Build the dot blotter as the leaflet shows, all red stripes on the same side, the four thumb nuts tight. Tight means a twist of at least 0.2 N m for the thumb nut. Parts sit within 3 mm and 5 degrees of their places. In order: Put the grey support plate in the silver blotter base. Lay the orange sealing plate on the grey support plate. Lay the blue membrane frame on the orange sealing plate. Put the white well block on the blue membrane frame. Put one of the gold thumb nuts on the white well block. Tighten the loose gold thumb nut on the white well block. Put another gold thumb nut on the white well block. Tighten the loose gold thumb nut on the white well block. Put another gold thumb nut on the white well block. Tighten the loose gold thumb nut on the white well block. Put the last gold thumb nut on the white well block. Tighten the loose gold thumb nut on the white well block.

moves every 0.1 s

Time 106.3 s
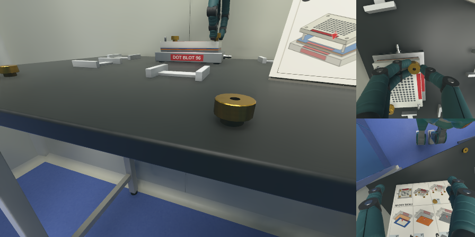C524 R569448247500600500423500564126t500425646i512574647m488574647e612417194 L519494366501600500448500414015t500516645i512483646m488484646e448450349 E540525

L500500502500554500500t500493497i500507498m500504500
L500501501500541500500t500497499i500502499m500501500
L500501501500524500500t500501500i500499500m500499500
L500500500500500500500t500502500i500498500m500497499
L500500500500480500500t500503500i500497500m500496500
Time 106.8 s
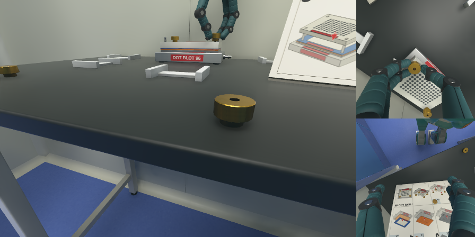C524 R569448247500600500423500564126t500425646i512574647m488574647e612417194 L519494367501600500410501456018t500518646i512482647m488483646e448451349 E540525

L501500499500462500500t500504500i500496500m500495500
L501500499500450500500i500496500m500497500e500495499
L501500499500444500500t500503500i500498500
L501500499500444500500
L501500499500444500500m500499500
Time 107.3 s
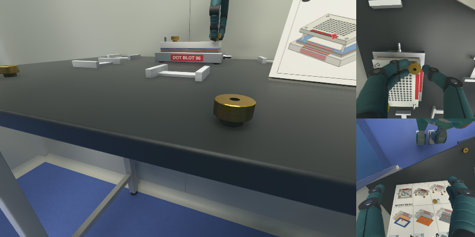C524 R569448247500600500423500564126t500425646i512574647m488574647e612417194 L520494366500600500467500405027t500522646i512478647m488479646e448450349 E540525

L501500500500443500500
L501500500500444500500
L501500500500444500500e501494499
L501500500500443500500
L501500501500444499500
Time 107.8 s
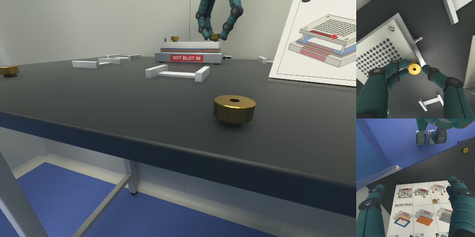C524 R569448247500600500423500564126t500425646i512574647m488574647e612417193 L520494366499600500566500424028t500523646i512478647m488479646e449448348 E540525

L501501501500443499500
L501500501500444500500
L501499501500443500500
L501500501500444500500
L500500501500444500500e500495499
